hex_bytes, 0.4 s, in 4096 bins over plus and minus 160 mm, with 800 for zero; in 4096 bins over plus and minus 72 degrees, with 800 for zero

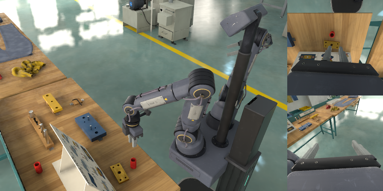R 571 700 1509, -87 43 24, 27 0 96, 110. L -37 873 841, 0 100 0, 53 0 -85, 24. Base. Camera 1087, 1 58 81, 100 -2 0

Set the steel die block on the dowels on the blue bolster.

8017F87F98008008000007FE809800800800800C9357B88E7E7
